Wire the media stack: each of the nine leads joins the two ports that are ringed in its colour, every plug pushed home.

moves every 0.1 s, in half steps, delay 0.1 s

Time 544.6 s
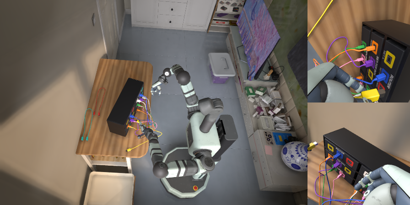C557 R523834488511585449403520512021t513516604i513563605m505537562r492534556e562753464 L492859435452490587499401489004t510474606i513453607m505462554r491464548e526804331

L467550513501496481500
L478540513502498486500
L487532510499498491500
L493520508500498494500
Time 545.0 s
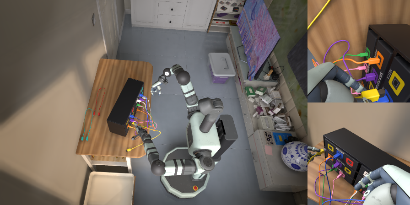C557 R523834488511585449403520512021t513516604i513563605m505537562r492534556e562753464 L484871439449498586485402488004t510474606i513453607m505462554r491464548e524813337

L497512503
L499504502
hold
L503498499
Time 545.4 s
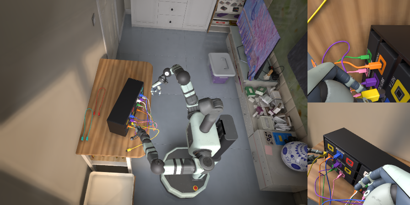C557 R523834488511585449403520512021t513516604i513563605m505537562r492534555e562753464 L483874440448499586483402488004t510474606i513453607m505462554r491464548e524814338

hold
hold
hold
hold
